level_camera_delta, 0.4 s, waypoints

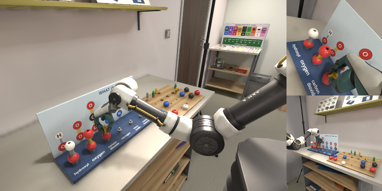R -173 431 517, 0 100 0, -98 0 19, 10, tips 16 33 123, 24 58 125, 6 59 125, -10 43 56, -22 42 51. Base. Camera 520, -1 46 89, 100 2 0

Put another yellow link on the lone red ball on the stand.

R500498500500500500507t500495500i500505500m500504500r500500500l500500500
